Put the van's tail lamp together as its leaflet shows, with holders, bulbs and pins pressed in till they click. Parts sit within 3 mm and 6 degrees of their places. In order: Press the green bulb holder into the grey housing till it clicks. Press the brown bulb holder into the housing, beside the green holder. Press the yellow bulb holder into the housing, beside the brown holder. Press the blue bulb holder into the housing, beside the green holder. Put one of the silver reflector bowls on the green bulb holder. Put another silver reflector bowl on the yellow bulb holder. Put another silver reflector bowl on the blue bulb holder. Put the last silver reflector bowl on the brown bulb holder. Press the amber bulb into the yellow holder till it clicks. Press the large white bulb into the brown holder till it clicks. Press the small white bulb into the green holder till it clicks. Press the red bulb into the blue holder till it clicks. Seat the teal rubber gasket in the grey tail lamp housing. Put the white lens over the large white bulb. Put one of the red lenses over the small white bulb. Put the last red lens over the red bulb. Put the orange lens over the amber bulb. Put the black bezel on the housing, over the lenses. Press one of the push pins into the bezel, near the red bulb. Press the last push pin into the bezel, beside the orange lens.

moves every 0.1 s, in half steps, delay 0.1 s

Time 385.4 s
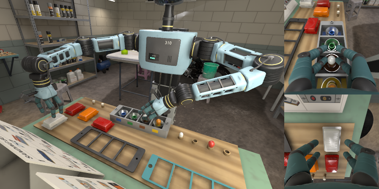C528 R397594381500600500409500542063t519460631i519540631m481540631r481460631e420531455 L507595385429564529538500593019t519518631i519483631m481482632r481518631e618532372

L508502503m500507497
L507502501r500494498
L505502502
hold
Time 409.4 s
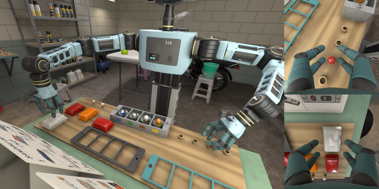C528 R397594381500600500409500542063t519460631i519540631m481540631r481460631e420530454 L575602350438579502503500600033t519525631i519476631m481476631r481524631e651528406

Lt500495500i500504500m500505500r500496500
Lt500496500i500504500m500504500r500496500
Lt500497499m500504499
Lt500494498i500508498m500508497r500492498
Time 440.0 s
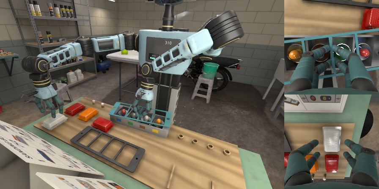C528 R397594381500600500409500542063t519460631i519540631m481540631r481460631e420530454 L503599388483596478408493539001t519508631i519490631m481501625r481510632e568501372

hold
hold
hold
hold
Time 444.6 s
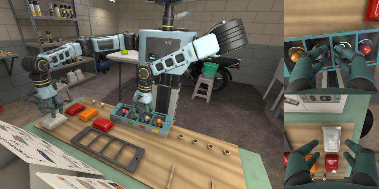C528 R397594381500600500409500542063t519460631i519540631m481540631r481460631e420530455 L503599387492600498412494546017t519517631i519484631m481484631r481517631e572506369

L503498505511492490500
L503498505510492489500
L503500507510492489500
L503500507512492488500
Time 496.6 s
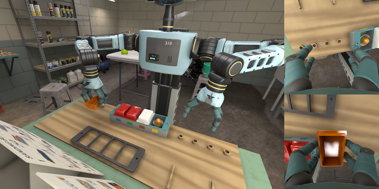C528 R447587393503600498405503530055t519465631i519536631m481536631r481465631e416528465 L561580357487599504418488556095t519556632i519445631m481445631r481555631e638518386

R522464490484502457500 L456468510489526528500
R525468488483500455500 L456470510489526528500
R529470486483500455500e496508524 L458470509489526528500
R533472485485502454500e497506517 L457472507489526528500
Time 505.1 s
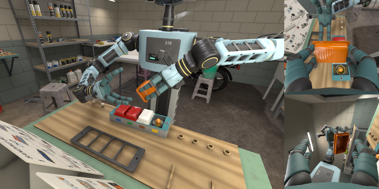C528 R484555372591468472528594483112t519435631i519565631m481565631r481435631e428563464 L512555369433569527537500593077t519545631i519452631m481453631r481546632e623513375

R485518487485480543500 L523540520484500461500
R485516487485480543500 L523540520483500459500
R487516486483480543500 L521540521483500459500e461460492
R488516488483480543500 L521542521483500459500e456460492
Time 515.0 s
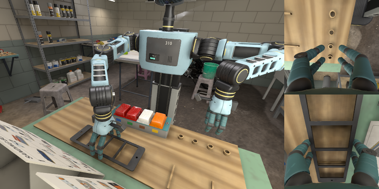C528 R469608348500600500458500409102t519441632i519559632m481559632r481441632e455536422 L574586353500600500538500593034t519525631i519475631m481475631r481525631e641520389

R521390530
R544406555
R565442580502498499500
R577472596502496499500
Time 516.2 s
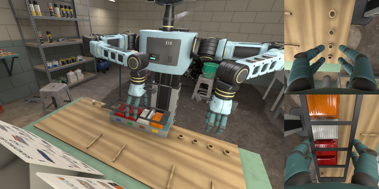C528 R500588383500600499462499408102t519441632i519559632m481559632r481441632e439525430 L574586353500600500538500593034t519525631i519475631m481475631r481525631e641520389

R509524514
hold
hold
R500500504499500498500
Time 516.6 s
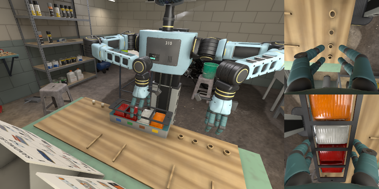C528 R503592387499600500462500407102t519441632i519559632m481559632r481441632e440527429 L574586353500600500538500593034t519525631i519475631m481475631r481525631e641520389

hold
hold
hold
hold
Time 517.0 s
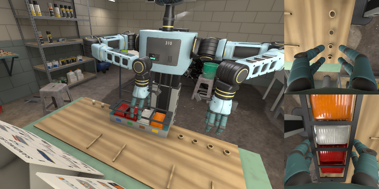C528 R503592387500600500462500407102t519441632i519559632m481559632r481441632e440527430 L574586353500600500538500593034t519525631i519475631m481475631r481525631e641520389

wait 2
R499510503
R498520501500498500500
R498528501
R498528501
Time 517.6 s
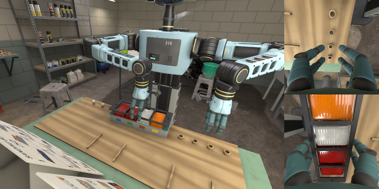C528 R503594387500600500463500407102t519441632i519559632m481559632r481441632e440528429 L574586353500600500538500593034t519525631i519475631m481475631r481525631e641520389

R499526503
R499524503
R499516503
R499508503
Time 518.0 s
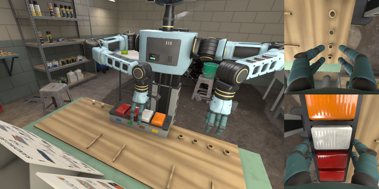C528 R503598387500600500463500407102t519441632i519559632m481559632r481441632e440530429 L574586353500600500538500593034t519525631i519475631m481475631r481525631e641520389

R499502503498500501500
hold
hold
hold
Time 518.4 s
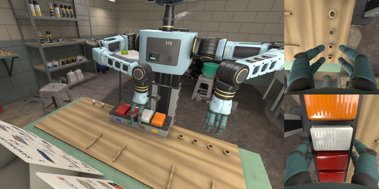C528 R503599387500600500463500407103t519440632i519560632m481560632r481440632e440531429 L574586353500600500538500593034t519525631i519475631m481475631r481525631e641520389

Rt500504501i500494502m500493502r500507502
Rt500501500i500499500m500499500r500499500
Rt500498500i500502500m500502500r500498500
Rt500496500i500504500m500504500r500496500
hold
Rt500498500m500503500r500497500
Rt500498500i500502500m500502500r500498500
Rm500502500
Ri500502500r500499500
Rt500499500
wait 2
R499476503
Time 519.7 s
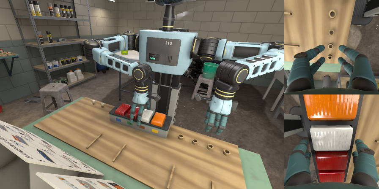C528 R503599387500600500463500407112t519434632i519566631m481566631r481434631e440531429 L574586353500600500538500593034t519525631i519475631m481475631r481525631e641520389

R495454504t500506500i500494500m500494500r500506500
R476434516496504495500t500512500i500488500m500488500r500512500
R452430529493510490500
R420446547488516484500t500510499i500490499m500490499r500510499
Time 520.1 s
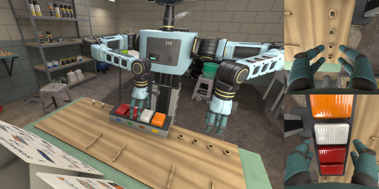C528 R501592388501600498462499407099t519443632i519558632m481558632r481442632e439528430 L574586353500600500538500593034t519525631i519475631m481475631r481525631e641520389

R398468560485520478500t500510499i500490499m500490499r500510499
R384486568484522475500t500511500i500490500m500489500r500511500e395498661
R381494570484524475500t500512500i500489500m500488500r500512500
R381498570482524475500t500512500i500489500m500488500r500512500
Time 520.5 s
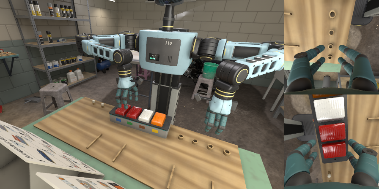C528 R487586395511599490453496412078t519454631i519548631m481547631r481452631e422526450 L574586353500600500538500593034t519525631i519475631m481475631r481525631e641520389

R381500570482524475500t500511500i500489500m500489500r500512500
R381500570482524475500t500512500i500489500m500488500r500512500
R380498570484526475500t500512500i500488500m500488500r500512500
R382498569484526475500t500511500i500488500m500488500r500512500
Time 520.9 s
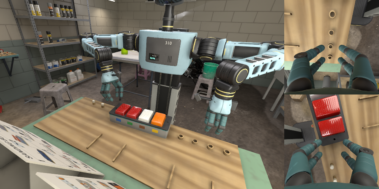C528 R465586408525594475439495421047t519470631i519534631m481532631r481468631e413527483 L574586353500600500538500593034t519525631i519475631m481475631r481525631e641520389

R382498569482524475500t500506500i500489500m500494500r500505500
R382500569482524475500t500503500i500494500m500494500r500506500
R384502568482524475500t500502499i500497499m500496499r500503499
R398512560483522479500t500506499i500493498m500491498r500509498e547494586
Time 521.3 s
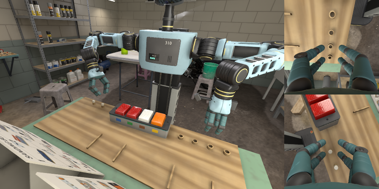C528 R448586418533587463429497429029t519478631i519523632m481524631r481476631e419525513 L574585353500600500538500593034t519525631i519475631m481475631r481525631e641520389

R417522548488518484500t499500500i500498500m500499500r500501500e534500557
R448530529491510491500t500498500e517504527
R475534516r500498501e504502505
R492526506499502498500t500499500i500501500e496502497
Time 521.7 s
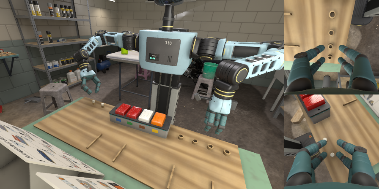C528 R432589426538579452422500438025t518480631i519520631m481520631r481480631e426524524 L574585353500600500538500593034t519525631i519475631m481475631r481525631e641520389

hold
hold
hold
hold
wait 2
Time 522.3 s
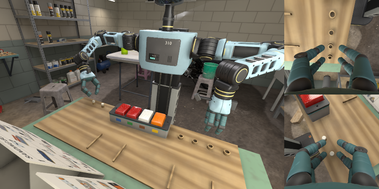C528 R432592426538579452421500438026t518479631i519521631m481521631r481479631e426524524 L574585353500600500538500593034t519525631i519475631m481475631r481525631e641520389

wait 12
R503498501
hold
R502498499
hold
hold
hold
R503516501
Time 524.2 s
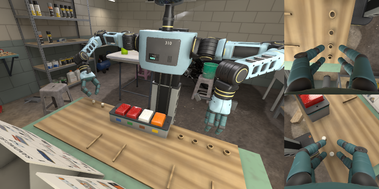C528 R432592426538579452421500438026t518479631i519521631m481521631r481479631e426524524 L574585353500600500538500593034t519525631i519475631m481475631r481525631e641520389

R503532501
R503548501
R501556502
R501548502
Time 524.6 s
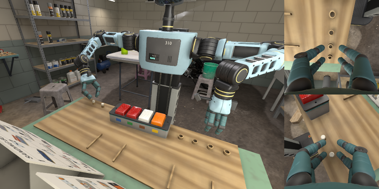C528 R432596426538579451421500438026t518479631i519521631m481521631r481479631e425525522 L574585353500600500538500593034t519525631i519475631m481475631r481525631e641520389

R499536503
R501520502
R501510502
hold
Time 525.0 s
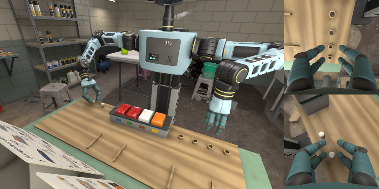C528 R432603426538579452421500438026t518479631i519521631m481521631r481479631e423525520 L574585353500600500538500593034t519525631i519475631m481475631r481525631e641520389

Rt500504500i500495500m500495500r500505500
hold
Rt500504500i500495500m500495500r500505500
Rt500504500i500495500m500495500r500504500
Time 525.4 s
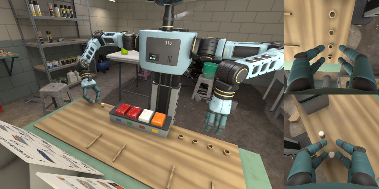C528 R432604426538579452421500438019t518482631i519517631m481517631r481483631e423525520 L574585353500600500538500593034t519525631i519475631m481475631r481525631e641520389

Rt500502500i500496499m500496499r500504499
Rt500505498i500492497m500491497r500509497
Rt500507497i500489495m500487494r500513494
Rm500488495
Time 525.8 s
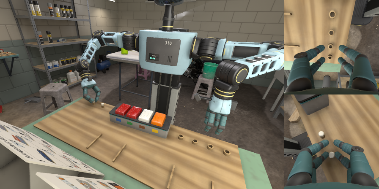C528 R432603426538579452421500438007t518487630i519511629m481514631r481485631e423525520 L574585353500600500538500593034t519525631i519475631m481475631r481525631e641520389

Rt500503499r500512495
Ri500498499
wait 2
R501474502
R501446502
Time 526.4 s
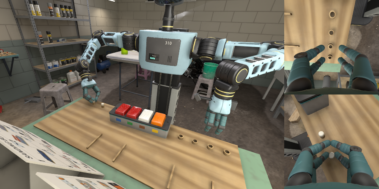C528 R432603426538579452421500438000t518491628i519505627m481514631r481486630e423525520 L574585353500600500538500593034t519525631i519475631m481475631r481525631e641520389

R503410501
R511390495500496500500
R538398478500486500500
R567422455500472500500
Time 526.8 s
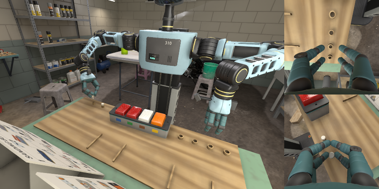C528 R432594426538579451421500439000t518491628i519505627m481514631r481486630e426524524 L574585353500600500538500593034t519525631i519475631m481475631r481525631e641520389

R593456436500460500500
R608480424499454498500
R615494421499452498500
R616500423499452498500
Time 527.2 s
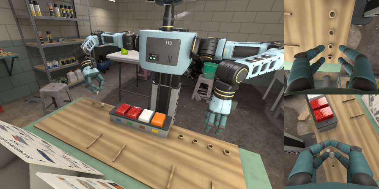C528 R445582416546579460435500424000t518491628i519505627m481514631r481486630e420525514 L574585353500600500538500593034t519525631i519475631m481475631r481525631e641520389

R610504428499454498500e465510362
R596508437497458499500
R570514456498472501500
R543520473
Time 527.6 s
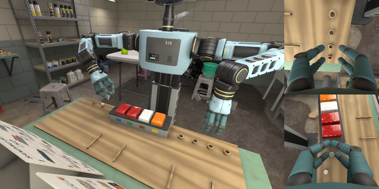C528 R464582404556579474457501410000t518491628i519505627m481514631r481486630e413527492 L574585353500600500538500593034t519525631i519475631m481475631r481525631e641520389

R520516491
hold
hold
hold
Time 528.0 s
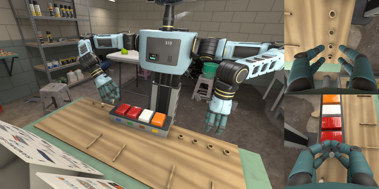C528 R469585401557579477463500407000t518491628i519505627m481514631r481486630e413528485 L574586353500600500538500593034t519525631i519475631m481475631r481525631e641520389

hold
hold
R501500502
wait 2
R514502496
R526504490
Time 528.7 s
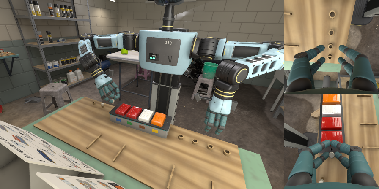C528 R469585401557579477463500407000t518491628i519505627m481514631r481486630e413528485 L574585353500600500538500593034t519525631i519475631m481475631r481525631e641520389

R529510491
R523514493
R513518498
R504522500
